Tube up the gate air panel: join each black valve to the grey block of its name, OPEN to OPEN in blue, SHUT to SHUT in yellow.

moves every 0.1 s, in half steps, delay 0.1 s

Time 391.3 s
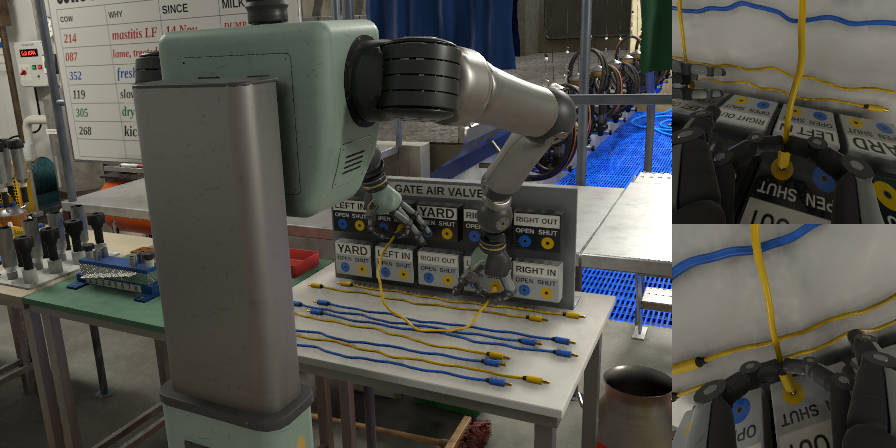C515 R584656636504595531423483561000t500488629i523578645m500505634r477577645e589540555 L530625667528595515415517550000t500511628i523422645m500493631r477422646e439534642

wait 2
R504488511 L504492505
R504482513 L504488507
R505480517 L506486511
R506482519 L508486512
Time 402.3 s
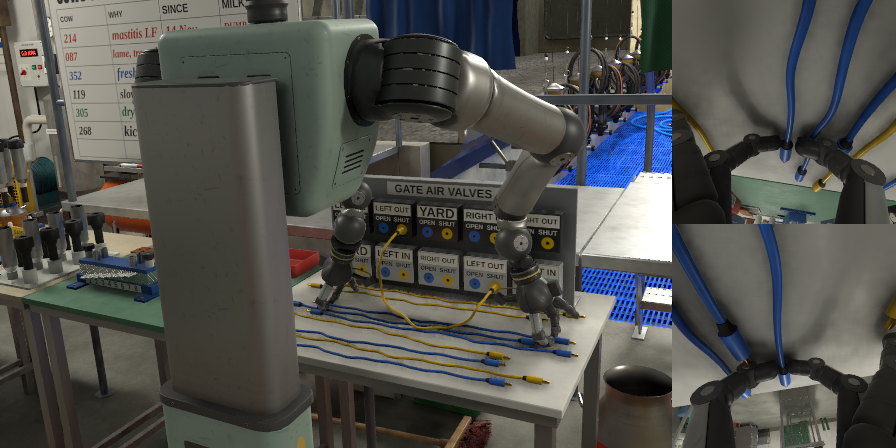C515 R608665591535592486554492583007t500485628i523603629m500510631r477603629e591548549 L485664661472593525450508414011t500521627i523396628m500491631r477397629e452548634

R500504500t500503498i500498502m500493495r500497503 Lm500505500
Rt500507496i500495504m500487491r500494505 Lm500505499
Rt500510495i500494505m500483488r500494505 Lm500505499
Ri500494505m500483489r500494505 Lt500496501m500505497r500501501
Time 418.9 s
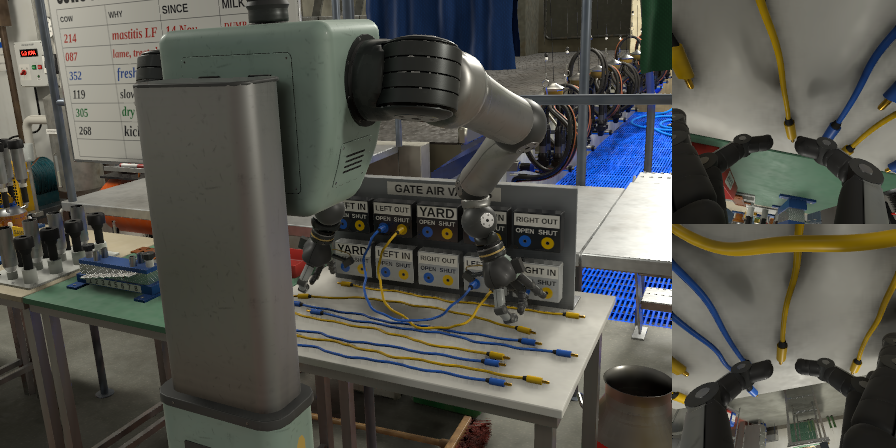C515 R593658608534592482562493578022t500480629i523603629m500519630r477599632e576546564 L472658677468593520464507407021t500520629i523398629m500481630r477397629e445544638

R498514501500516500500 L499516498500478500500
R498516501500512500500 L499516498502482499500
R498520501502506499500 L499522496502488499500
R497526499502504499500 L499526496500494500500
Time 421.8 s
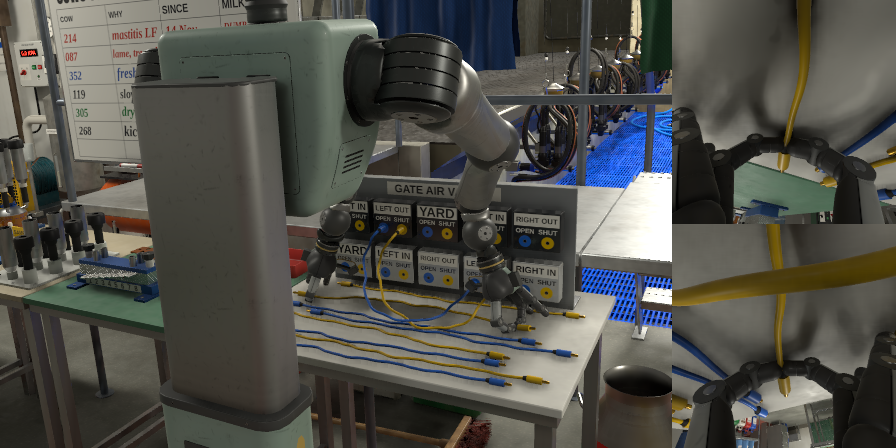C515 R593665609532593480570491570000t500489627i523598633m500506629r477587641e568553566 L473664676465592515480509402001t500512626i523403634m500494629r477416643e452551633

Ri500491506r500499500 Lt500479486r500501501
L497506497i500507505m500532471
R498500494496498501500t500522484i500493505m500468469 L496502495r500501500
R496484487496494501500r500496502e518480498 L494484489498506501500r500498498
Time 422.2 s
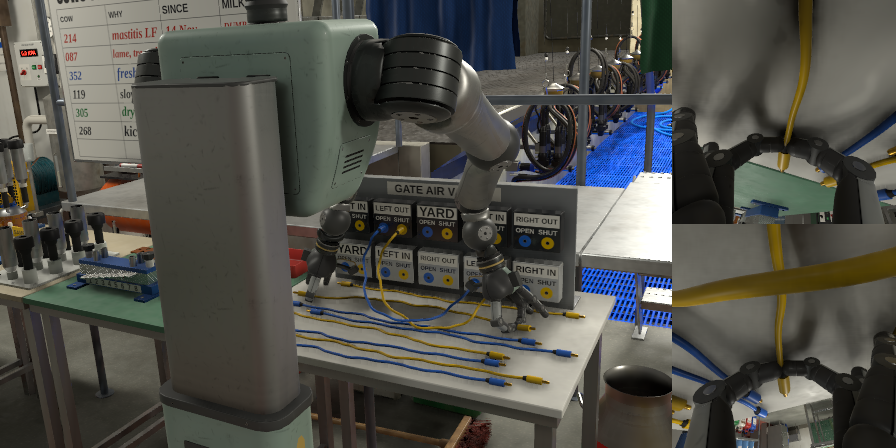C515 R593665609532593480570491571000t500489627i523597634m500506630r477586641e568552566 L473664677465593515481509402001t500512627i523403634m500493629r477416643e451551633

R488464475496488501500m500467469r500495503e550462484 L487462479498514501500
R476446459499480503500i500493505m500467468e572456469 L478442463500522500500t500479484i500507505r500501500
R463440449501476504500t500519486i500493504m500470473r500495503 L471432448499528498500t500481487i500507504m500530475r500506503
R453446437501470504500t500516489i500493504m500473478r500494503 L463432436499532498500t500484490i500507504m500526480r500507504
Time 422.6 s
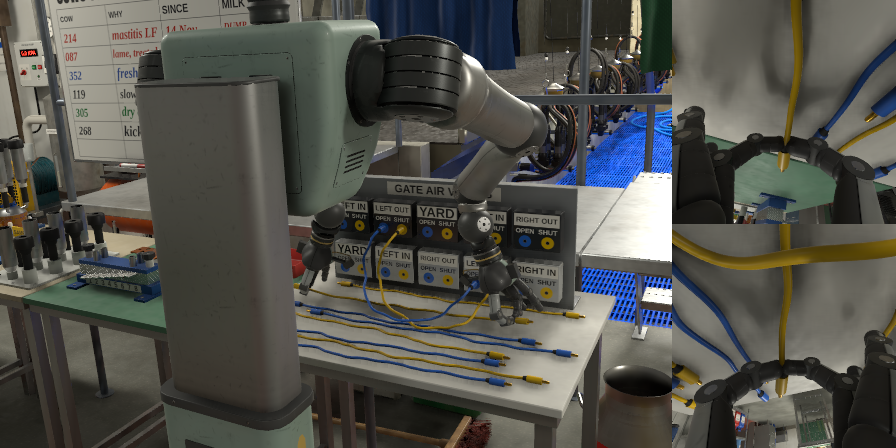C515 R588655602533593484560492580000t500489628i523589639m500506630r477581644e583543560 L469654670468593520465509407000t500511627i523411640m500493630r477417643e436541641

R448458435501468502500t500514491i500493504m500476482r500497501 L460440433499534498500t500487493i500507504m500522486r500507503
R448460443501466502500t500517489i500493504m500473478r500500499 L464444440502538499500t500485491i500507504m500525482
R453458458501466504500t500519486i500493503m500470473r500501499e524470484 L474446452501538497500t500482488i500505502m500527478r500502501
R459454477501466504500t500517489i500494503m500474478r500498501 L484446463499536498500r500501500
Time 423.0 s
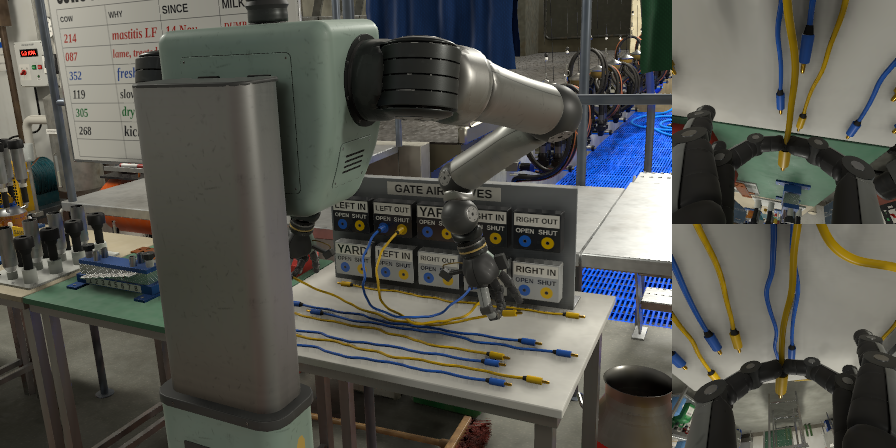C515 R577646591535594494538492592000t500489628i523581644m500506631r477579645e592536553 L462642658477593529441511420001t500512628i523420644m500493631r477423646e419532643

R463450489501464504500t500513492i500496502m500478484r500496502 L491446473500536500500m500528477
R466448500501464504500t500511493i500496501m500480486r500497501e509456501 L501444483502536499500i500503501
R471446509501464502500i500498500r500499500e504452507 L507446489501536497500t500485491i500505502m500524483r500502501
R473444519501462502500r500501499e504456505 L513446496501538497500t500489493m500519487
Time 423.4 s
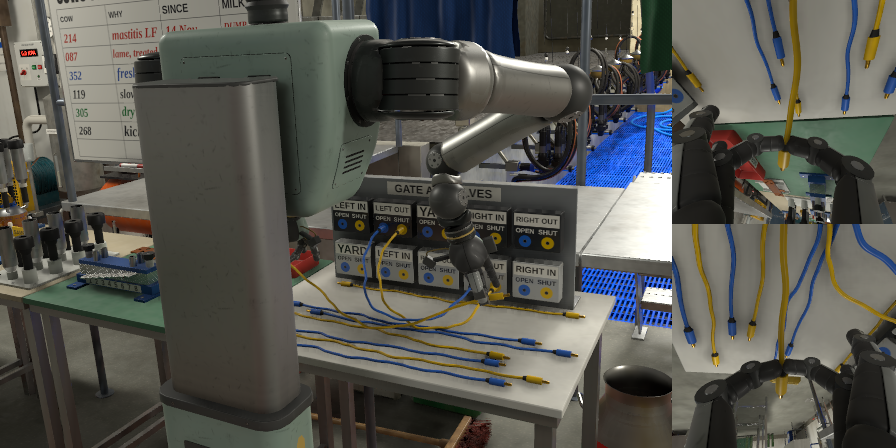C515 R570635591533594505512491599000t500489629i523575646m500506632r477575646e594527552 L462630654487593535422512439001t500512628i523423645m500493631r477424646e410524643

R474446525503462503500t500512492i500502499r500502499e506462498 L517448501501536497500t500487492i500502501m500521485r500500501
R476448529503464503500t500513491m500478483 L520452504502536499500t500487492m500520485r500499500
R476452531501464504500 L523458505502536499500t500488493i500499499m500519487
R477456534501462504500t500512492m500480485 L527464506501536497500i500498499r500499499
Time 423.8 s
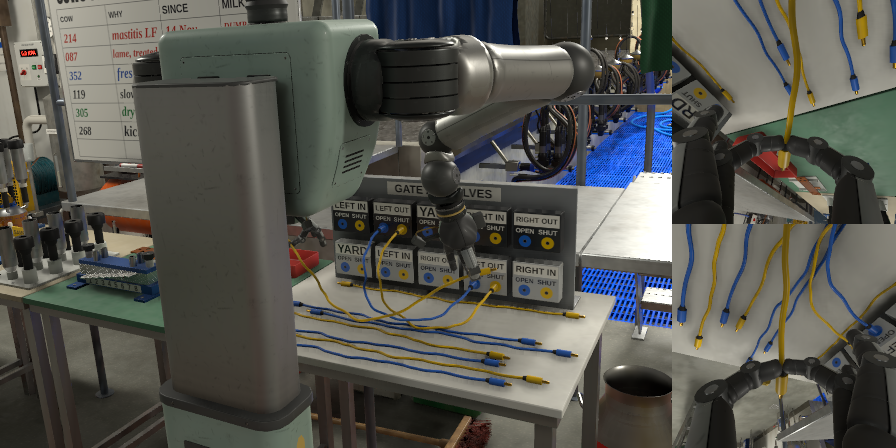C515 R564624598528595515484490598000t500489629i523577645m500506632r477577645e595519552 L466620656498593538408513463001t500512629i523425646m500493631r477424646e404519642

R476462537503462503500t500514490m500477482 L528470508501536497500t500486491m500522484
R475468541503464501500t500517488m500474478 L530476509501538497500i500499500
R474472544503464503500t500514491i500499501m500478483r500499500 L532482509501538497500t500487492m500521485
R475478546503464503500t500512492m500480485 L533490511501536497500t500485490m500524482
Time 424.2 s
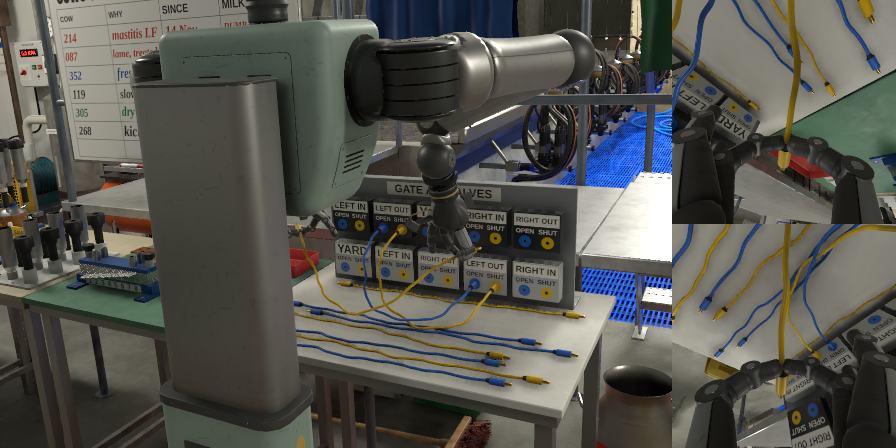C515 R558617608521595523457488590000t500489629i523577645m500506632r477577645e595515552 L473615658510593537402515490001t500512629i523423645m500493631r477424646e399517641

R477482545503464503500t500513492i500500501m500478484r500501500e494488508 L537496511501536497500
R476486550503464503500t500512492m500480485r500501500e491490511 L542502512501538497500t500488493i500501500m500519487r500501500
R477492552503464503500t500513491i500501499m500478483e490498514 L542510514503538497500r500501500
R476496558503462503500t500512492m500480485e488500514 L543524516501538497500i500499500r500499500
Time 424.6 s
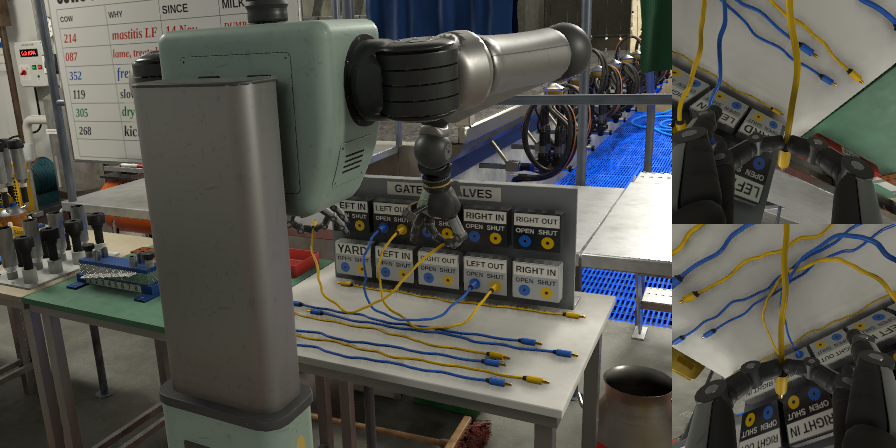C515 R553614619512595529435486574000t500489629i523577646m500506632r477577645e593513555 L482616661522592533403516518001t500512629i523424646m500493631r477424646e398518641

R479502559503464503500 L542538518501536497500t500487492m500521485
R486510561503468503500 L545560521501534497500t500484489m500524481
R492520561503472503500 L541580525502530499500t500482488m500527478
R501528554501480502500 L533592523502520499500t500480485m500529474
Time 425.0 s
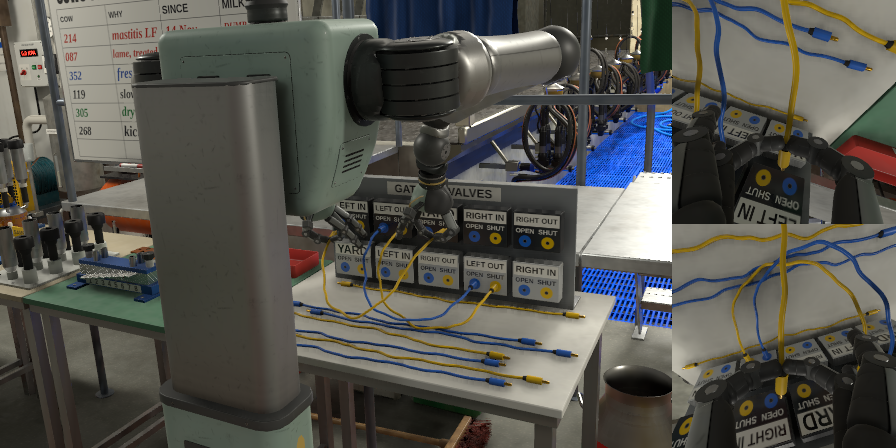C515 R549617633503595532419483556000t500488629i523578645m500506632r477577645e590515559 L492629666530592526411517542001t500512629i523422646m500493631r477422645e404524642

R508532546501486502500 L526598521501512497500t500479483m500532470
R512530536503492501500 L518596517502508499500t500477481m500534466
R511528528503496501500 L513588515502506499500e550548499
R509522520 L512568511m500534467e543538497
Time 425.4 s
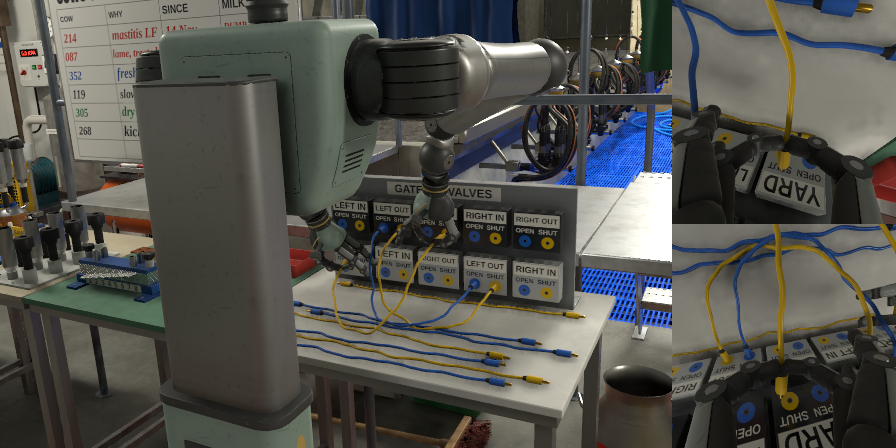C515 R551624642499595532415483550000t500488629i523578645m500506632r477577645e586520562 L496650671532591524414518548000t500511629i523422646m500493631r477422645e414536642

R507514515500498500500 L508546506
R504504507 L503522501
Lt500480485i500501500m500531472r500501500
R499498496502500499500 Lt500483488i500503501m500528478r500504501
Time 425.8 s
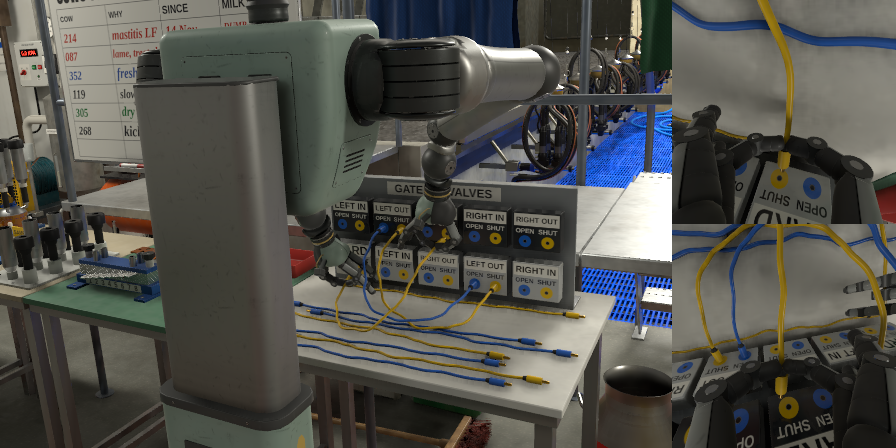C515 R552626645499595532415483549000t500488629i523578645m500506632r477577645e584522564 L497657672533591524415518549000t500511629i523423646m500493631r477423646e417540641

Lt500486491i500504501m500524483r500505502
Lt500488493m500520487
R502500499 L503498501500502500500i500501500r500501500
R505500509500494500500 L511500513501504502500i500498499m500520486r500498499
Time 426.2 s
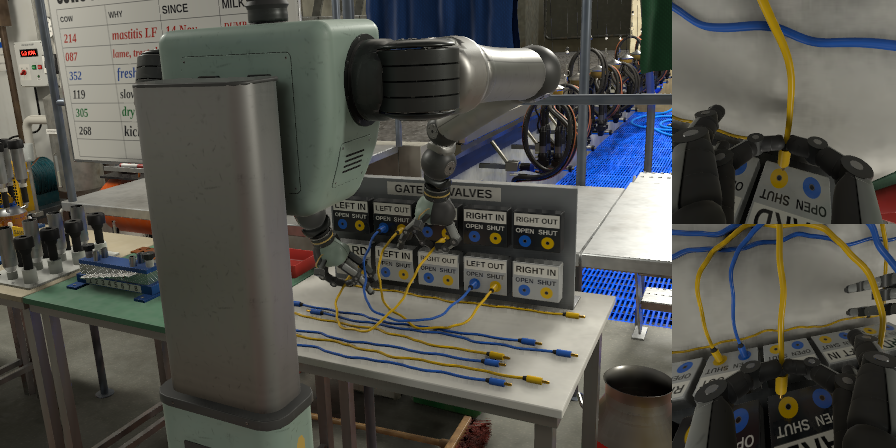C515 R552626645499595533415483549000t500488629i523578645m500506632r477577645e584522564 L498656672533591524415518549001t500512630i523427647m500493632r477427647e417540641

R510498518500488500500 L517500528501506502500
R511498522500486500500 L524500534498508501500i500497499r500496499
R513498521500488500500 L521500533498506501500
R510498518 L516500524
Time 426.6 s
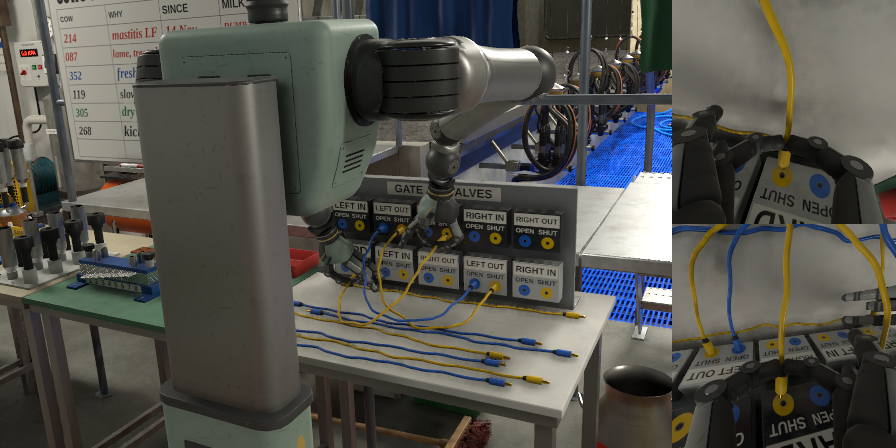C515 R555626650497595532411483541000t500488629i523578645m500506632r477577645e582522565 L502657679533592522417518553001t500512630i523424646m500493632r477423646e424541641

R508496512500498500500 L511498513
R507496508e488498508 L507496510
R507496510e486496509 L506496511
L504496505
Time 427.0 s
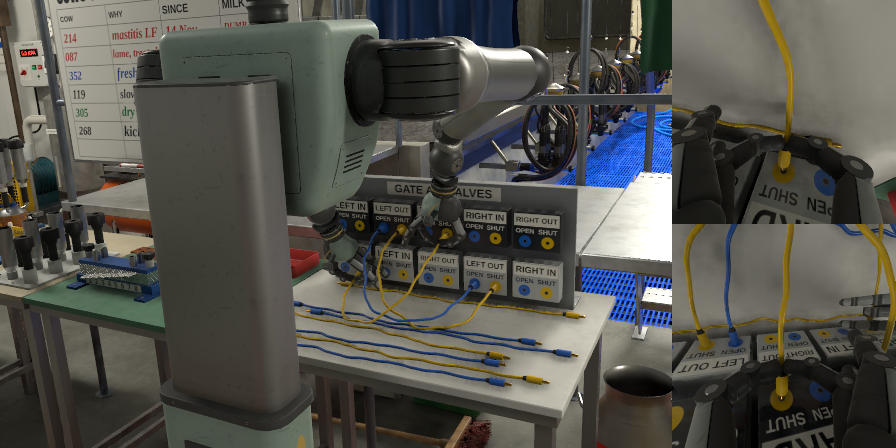C515 R556626652496595531410483540000t500488629i523578645m500506632r477577645e580521567 L504657682533592521417518553001t500512630i523423645m500493632r477423646e427542641

Rt500515490m500477482
Rt500517488m500474478 Lt500485490i500499500m500523482r500500499
Rt500519486m500471474 Lt500483488m500526479
R506494505t500522483m500467469r500501500 L503496501502502499500t500480485m500530473
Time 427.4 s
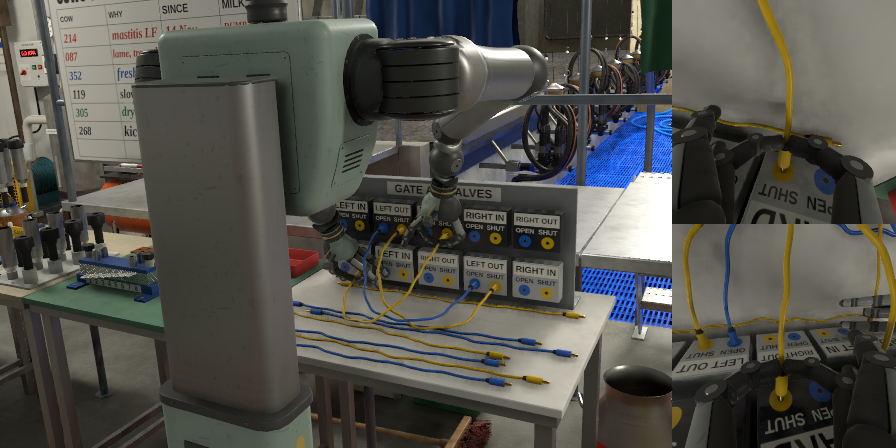C515 R556626652496595531410483540000t500489629i523578645m500506632r477577645e580522567 L504657682533592521417518553001t500512629i523422645m500493632r477423645e427542641

R508490504t500523480m500465464 L503492503506502498500t500478482m500532469
R508486506 L501488504507500496500t500476480m500534465
R510484505 L504484505507500496500
R511482507t500523481m500465465 L504482505509500495500
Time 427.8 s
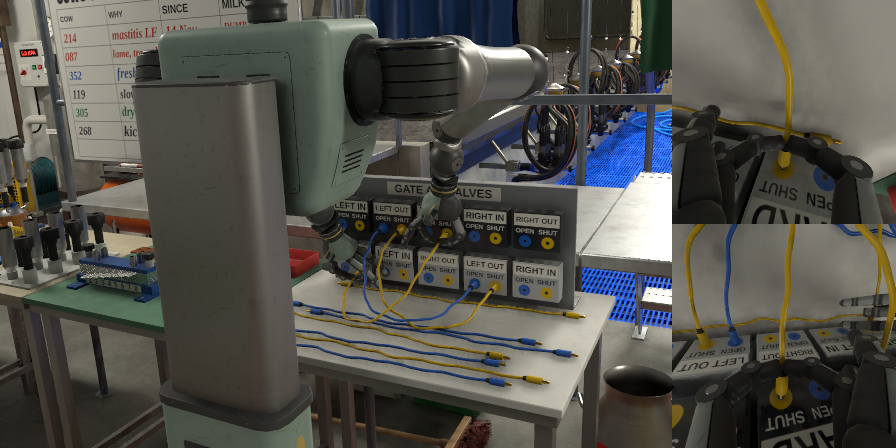C515 R556625652496595531410483540000t500489629i523578645m500506632r477578645e580521567 L503656682535590524418517554000t500511629i523422645m500493631r477423645e425541641

R513484508 L505482509
R514486512 L508482512
R512490511m500465464 L511482513
L510486512
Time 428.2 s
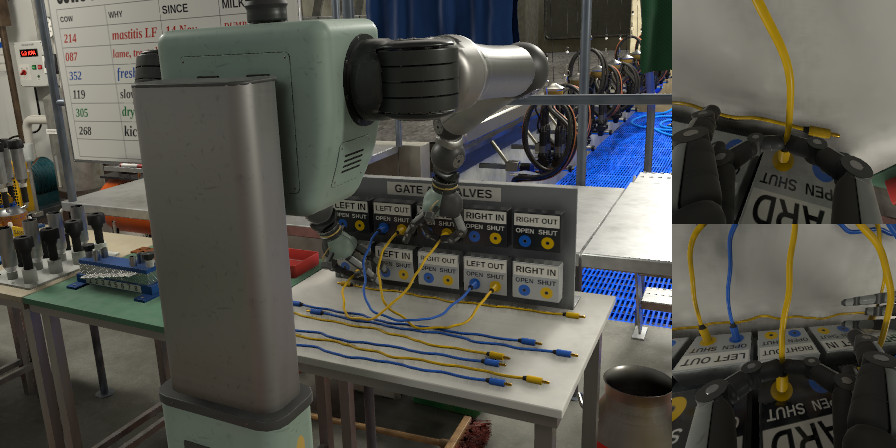C515 R557624653496595531410483540000t500489629i523578645m500506632r477578645e580520567 L503655684536590526418517555000t500511629i523422645m500493632r477423645e424541641

R512492511
hold
hold
hold
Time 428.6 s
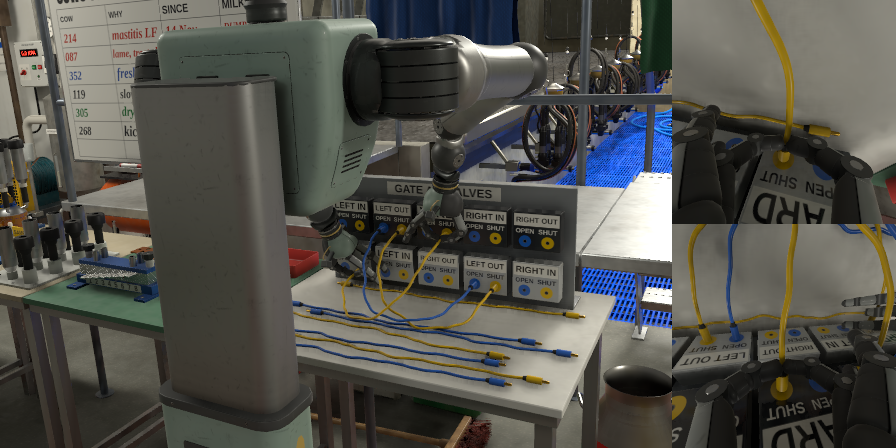C515 R557624653496595531410483540000t500489629i523578645m500506632r477578645e580520567 L504654684536590526418517555000t500511629i523422645m500493632r477423645e424541641

hold
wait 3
R513490515 L512488513
R516488518 L517486520
R520488523 L519484526
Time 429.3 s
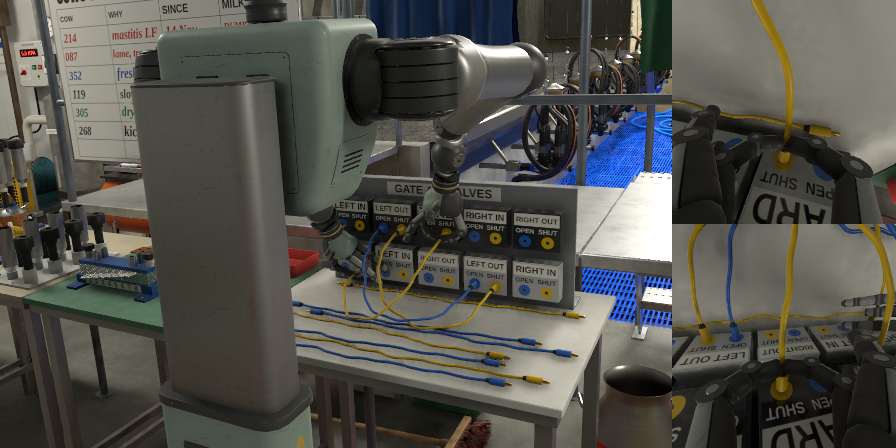C515 R557623653495595530410483540000t500489629i523578645m500506632r477578645e580520568 L504655684535590525418517555000t500511629i523422645m500493632r477423645e425541641

R523490526 L520484529
R526490528 L519486527
R520492523 L520484529
R520490523
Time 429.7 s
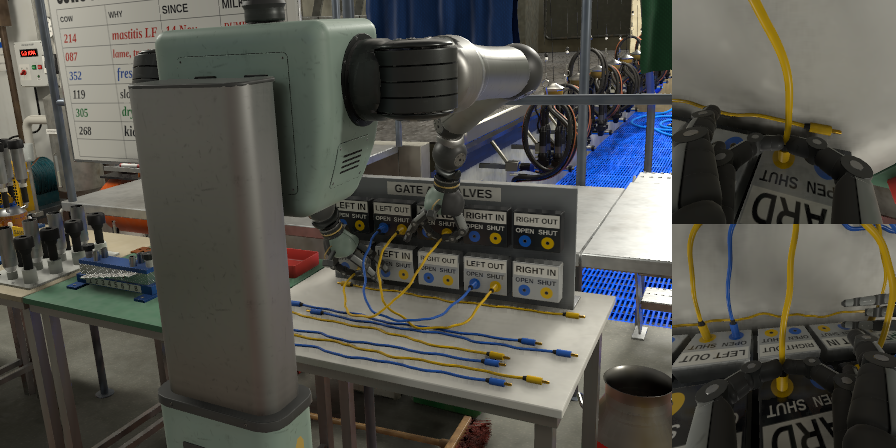C515 R558623654495595530410483540000t500489629i523578645m500506632r477578645e578521568 L504654685535590525418517555001t500511629i523422645m500493632r477423645e427541641

hold
hold
R512492513 L512486517
R505494503 L506490505e489490504
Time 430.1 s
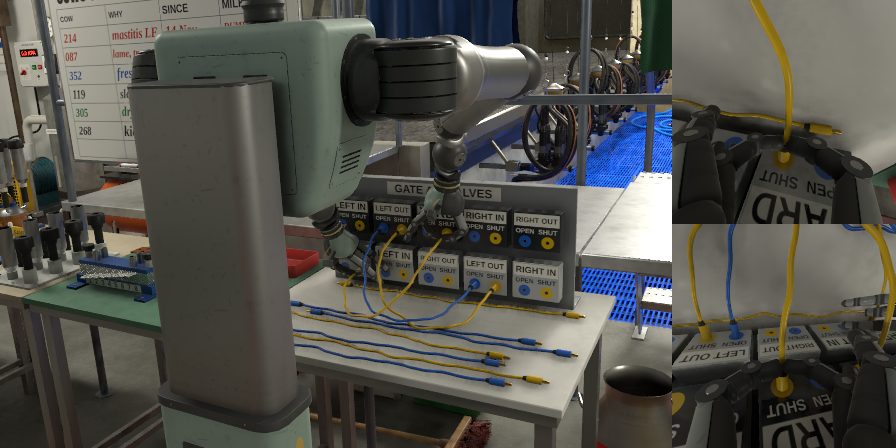C515 R558623654496595531410483540000t500489629i523578645m500506632r477578645e579521568 L504654685535590526418517554000t500511629i523422645m500493632r477423645e426542641

R501496496 L503492495e489490504
R497496490 L499494490
R497496490 L498494488
hold
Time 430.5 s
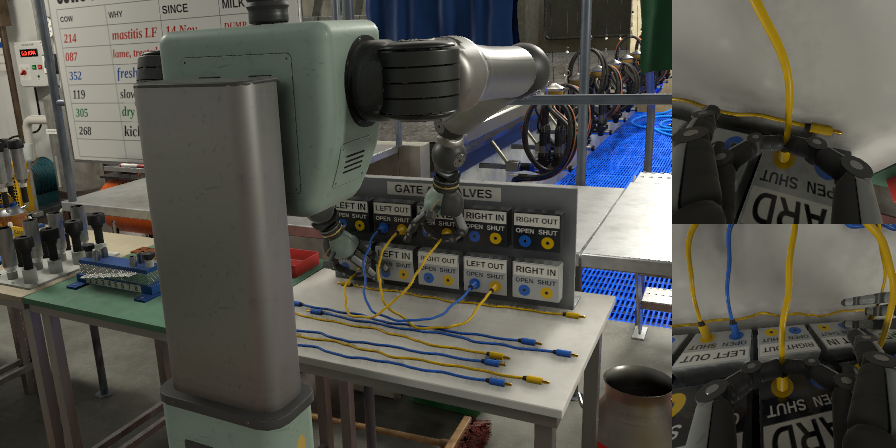C515 R558624654496595532410483541000t500489629i523578645m500506632r477578645e581520567 L504655685536589527418517554000t500511629i523422645m500493632r477423645e424540642

Rt500521484i500498501m500468470r500499500
Rt500518487i500494502m500471476r500497501
Rt500516488m500474479r500497501 Lm500535465r500499500
Rt500511491i500504499m500482485r500505498 Lt500483487i500494497m500527476r500493497
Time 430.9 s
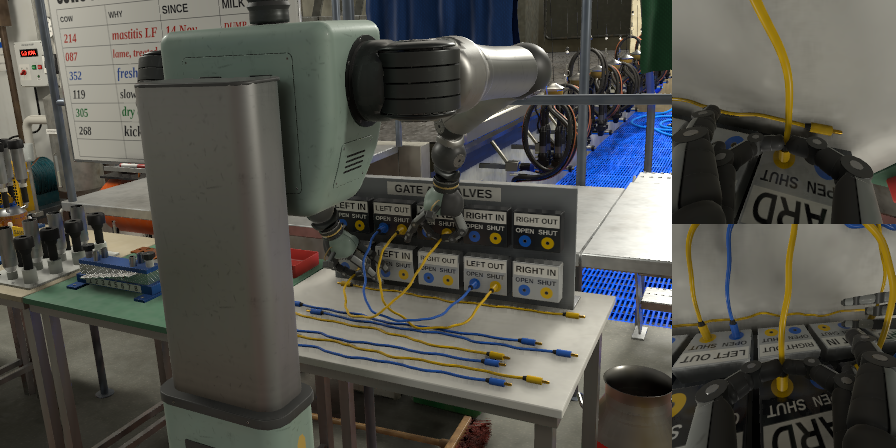C515 R558623654496595532410483541000t500489630i523573646m500506632r477576646e581520567 L504655685536589527418517554000t500511630i523422645m500493632r477422645e424540642

R497496490t500500497i500518492m500498495r500514493 L496494487t500497495i500483490m500507492r500484491
R496496489t500492499i500522488m500511498r500524485 L496492487t500507500i500482489m500490498r500481489
R496494487t500491500m500513499r500519487 L493492485t500509500m500487499r500484489
R496492487t500490500i500512492m500514500r500514489 L491492486t500509501i500489491m500486500r500488491
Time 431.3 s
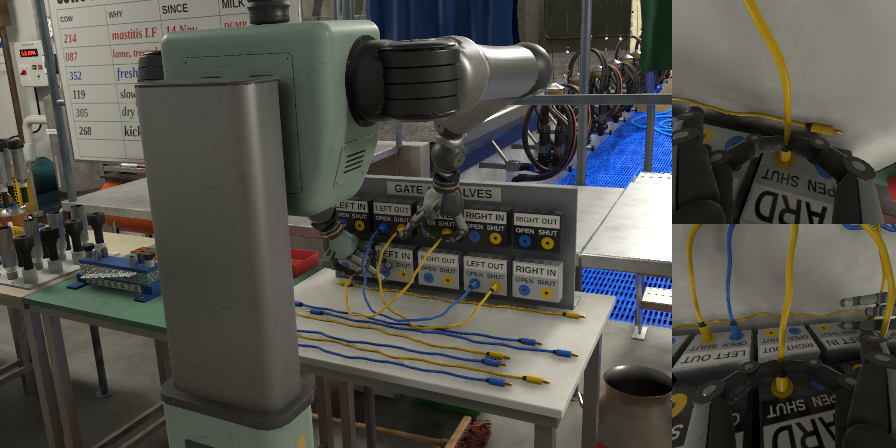C515 R557623653496595532410483540011t500484628i523592637m500513630r477596635e582520566 L504654683536589527418517555010t500516629i523405636m500488630r477404635e423540642

R499490490t500495501i500510492m500507501 L493490492t500506500i500492493m500492501
R498486488t500498500m500502500 L492486488t500502499i500494495m500498500
R496480480 L488476481500498500500
R485476461500506500500m500499500 L476456464500492500500
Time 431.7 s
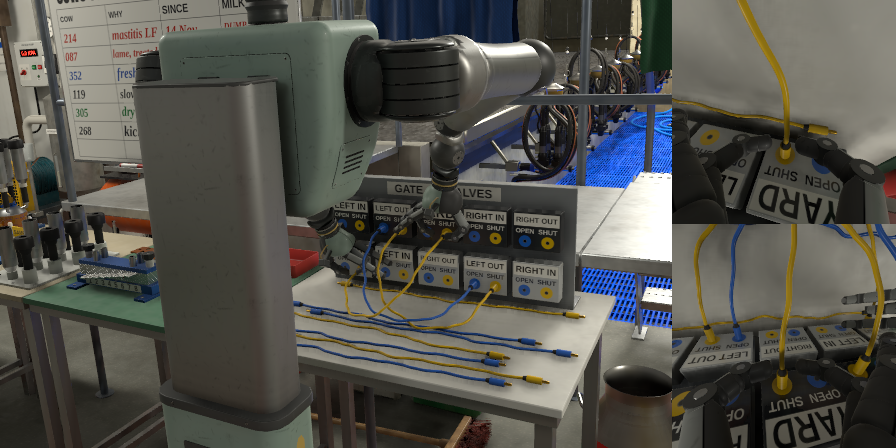C515 R556620650496595532410483540022t500479629i523602630m500519630r477602629e584518564 L502651680536589527418517554022t500521629i523397629m500481630r477398630e419538642

R475476441499514498500e521480481 L466436446500488500500e473484502
R469480428499518498500e518482484 L463422436498484501500e446456501
R469484428499520498500 L462422434497480499500e451456499
R470490426497524499500 L464420434498476501500
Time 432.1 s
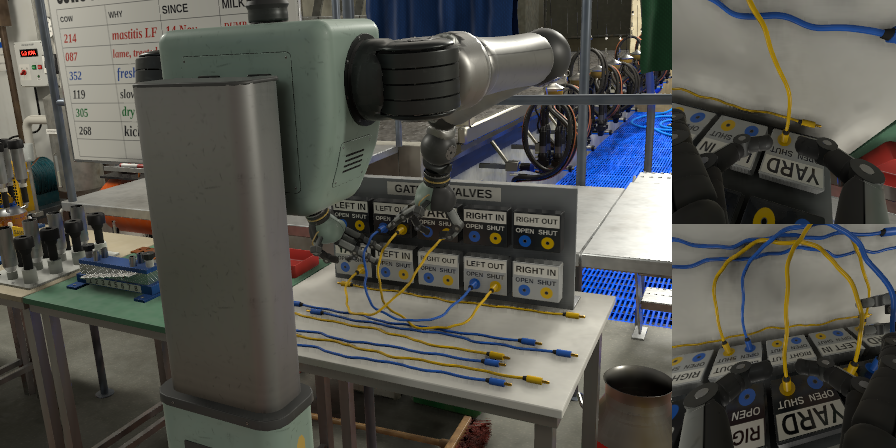C515 R550616636501595532416484551022t500479629i523602629m500519630r477602629e589514560 L494636668533589531412517544022t500521628i523397629m500481630r477398630e406529642

R476492430497528499500 L465422438499474503500r500499499
R488496430497532497500 L466432446497470503500
R502496434497536497500 L470444457496466501500
R515496443499538496500 L473456469496464501500r500497497
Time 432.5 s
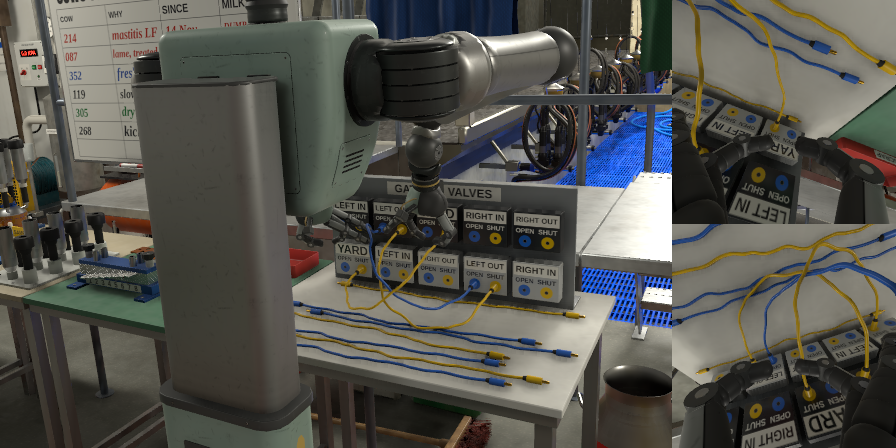C515 R547615622510595529430486570022t500479629i523602629m500519630r477602629e590514558 L486621657524590536404517522022t500521628i523397629m500481630r477400631e401523641

R527496452499538496500e503496497 L477468480497466503500r500496497e526480509
R532498456497536497500e503494495 L480478490499466503500r500496496e532480509
R538498461497538497500e506498494 L481484493499464503500e533490511
R543498465497538497500e508498491 L483488499496464501500r500497498e529496505
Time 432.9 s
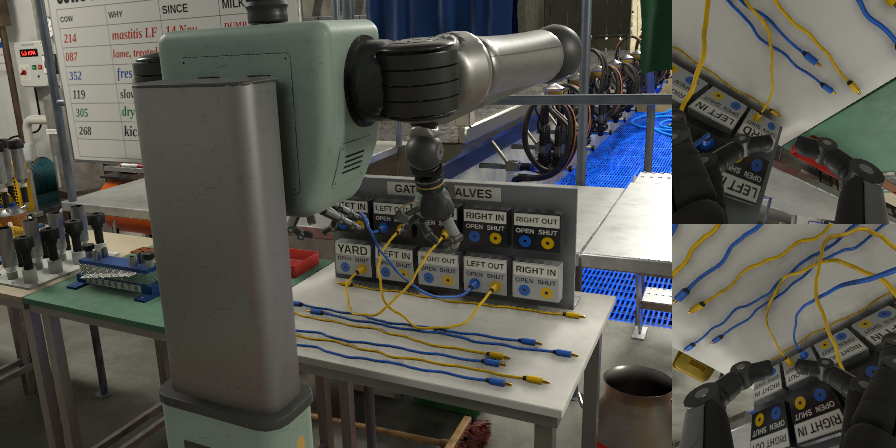C515 R554615612520595524452488587022t500479629i523602629m500519630r477602629e592513556 L480616655512591540401515496022t500521628i523397629m500481630r477397629e406519643

R546498466497538497500e505484494 L482492504496464501500e529494505
R547498468499536496500e499476498 L482496504497464503500r500500501e536486507
R548500472499536496500e503486495 L485500505497464503500r500502502e541480510
R550504472497538497500e503492495 L486504509499464503500e544474507
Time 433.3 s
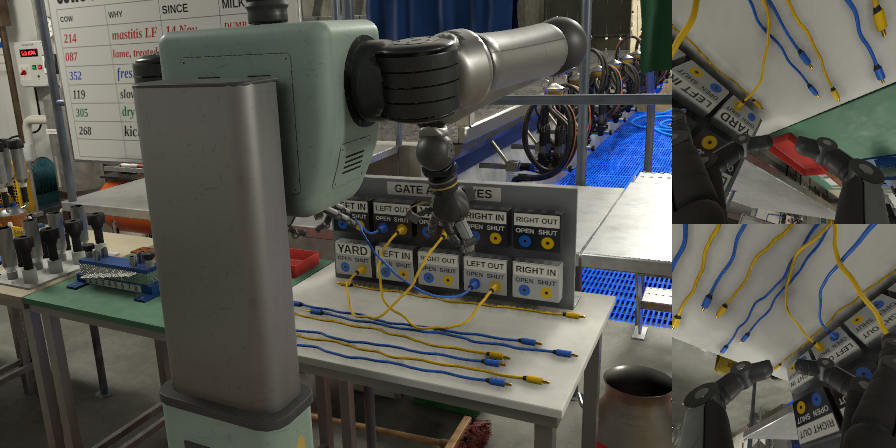C515 R565615606528595516479490597022t500479629i523602629m500519630r477602629e593510555 L476615656500592540406513469022t500521628i523397629m500481630r477396628e413516644

R550508472497536497500e500488500 L486508509499464503500e542480501
R550510472499536496500e499492498 L486510509497464503500r500498498e533494504
R546514475499538496500 L484514509497464503500e524518503
R546522475497538497500 L484522509497464503500
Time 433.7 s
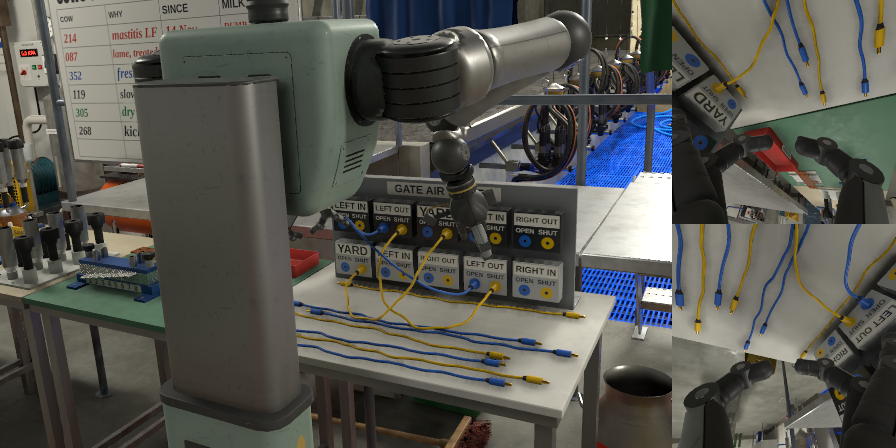C515 R576617600533594506507491599022t500479629i523602629m500519630r477602629e594509553 L473618659488592537417511445022t500521628i523397629m500481630r477399631e420515645

R543530478499536496500 L486528509499464503500
R539544479499536496500 L488540508499464503500
R538560480499536496500 L488556508499464503500
R531578484499534496500 L490574507498468501500
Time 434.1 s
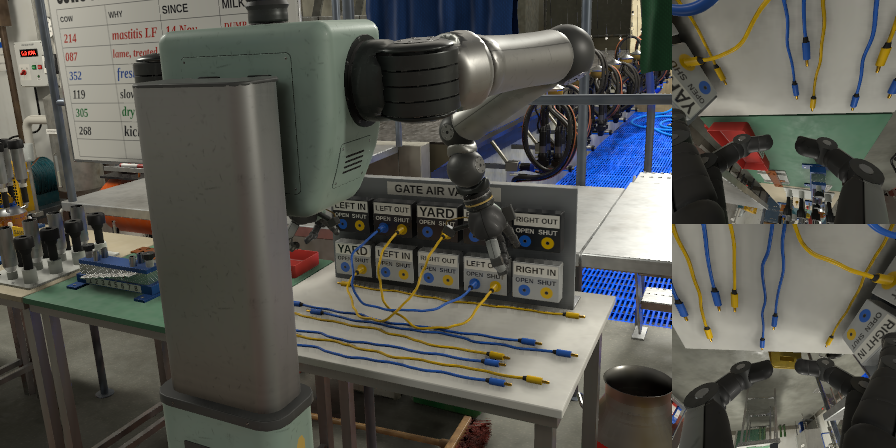C515 R585627595536593495534492594022t500479629i523602629m500519630r477602629e595516553 L470627661477592531435509424022t500521628i523397629m500481630r477399630e425522645

R525594486499532496500 L491590505498470501500
R518596490499524498500 L493594504498476501500e539560490
R512586492499516498500 L494586502500484500500e536550488
R506570494500508500500 L496568499500492500500
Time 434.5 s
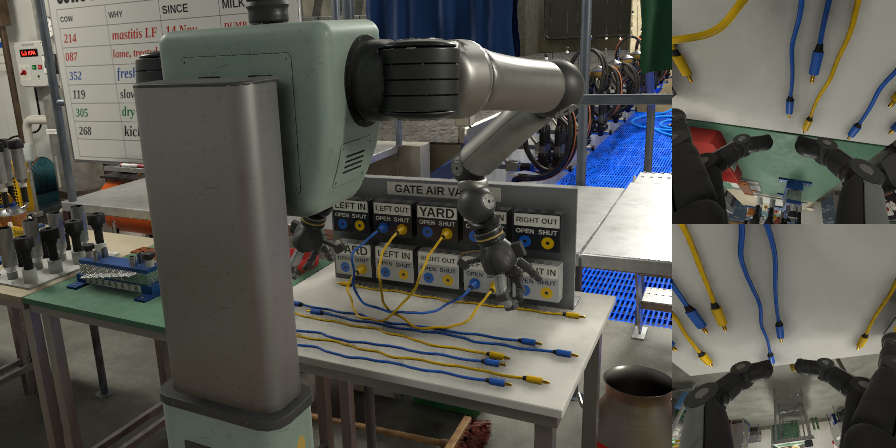C515 R590648593536592486551493586022t500479629i523602629m500519630r477602629e591531556 L469647662471592525451508413022t500521628i523397629m500481630r477399630e432534643

R501548497502502499500e487546500 L497546497
R499522498 L499522496
R499506496
L500498500
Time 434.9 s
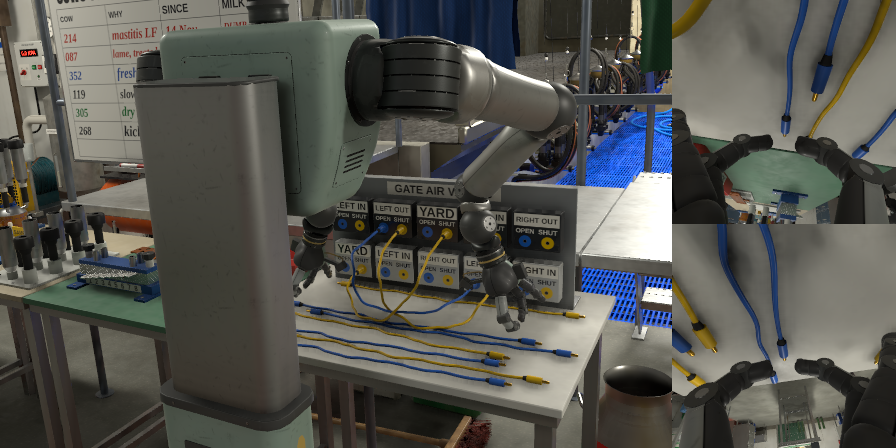C515 R590654593536592487552492585022t500479629i523602629m500519630r477602629e589537556 L468653662471593524451508413022t500521628i523397629m500481630r477399630e434538641

hold
L497500499
R498510501 L498512501500498500500
R498524501500498500500e491528499 L498526501
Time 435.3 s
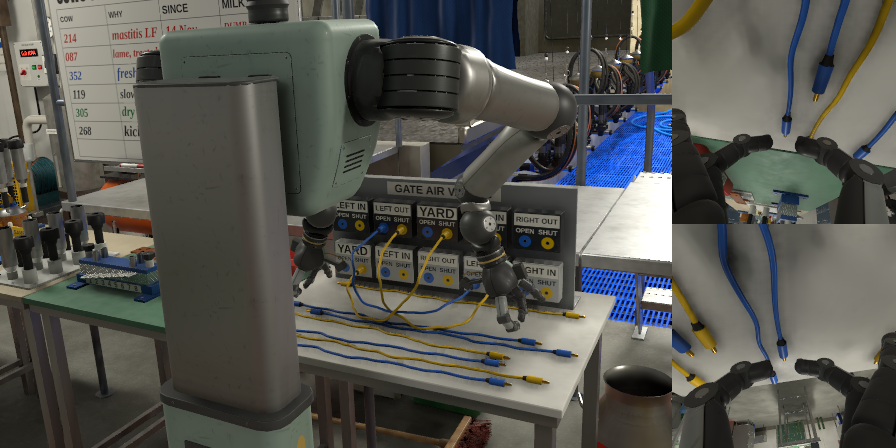C515 R590655593536592487552492585022t500479629i523602629m500519630r477602629e589538556 L468655662471593524452508413022t500521628i523397629m500481630r477399630e434539641

R498532501500496500500e490540495 L498534501500498500500
R497534499500496500500 L498536501502496499500
R497530499 L498532501
R499526498 L497528499500500500500
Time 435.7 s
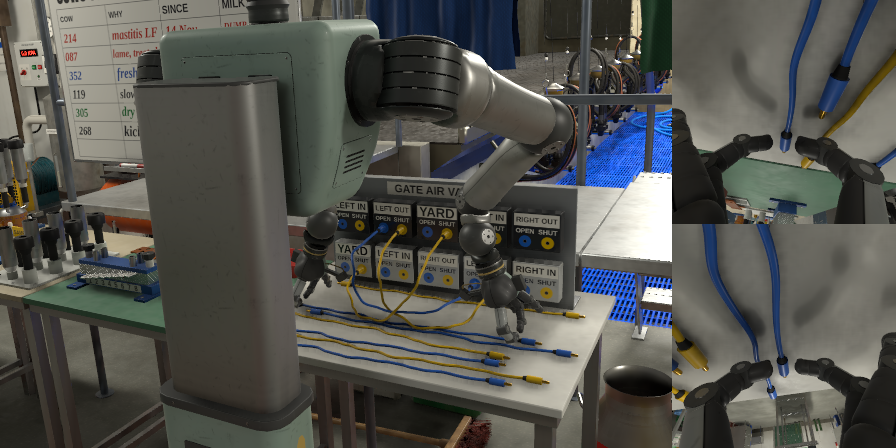C515 R590663593536592487550493586022t500479629i523602629m500519630r477602629e587545555 L468663663470592524454508412022t500521628i523397629m500481630r477399630e436545639

R497514499e494520495 L499514498
Re498512494
R499504498t500501501 Lt500500501
hold
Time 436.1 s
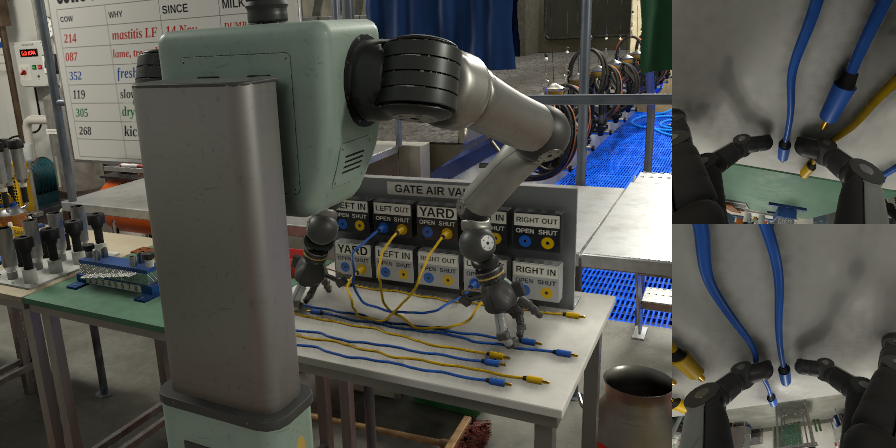C515 R590664593536592487550493587021t500480628i523602629m500519630r477602629e586547554 L468664663470592524453507412021t500520628i523397629m500481630r477399630e437546639

Lt500500502
hold
R505502496502500499500
R509502495t500500502 Lt500501502
Rt500499502 L502502499r500498498
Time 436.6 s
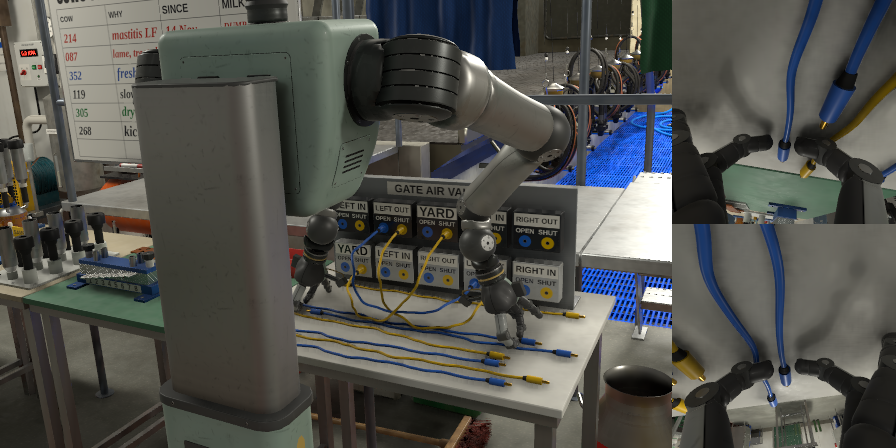C515 R590664593536592487550493587020t500480628i523602629m500519630r477602629e587547554 L468664663470593523453507412021t500520628i523397629m500481630r477399630e437546639

hold
Lt500501502
hold
Rt500501501m500499500 Lt500499501m500501500r500498498
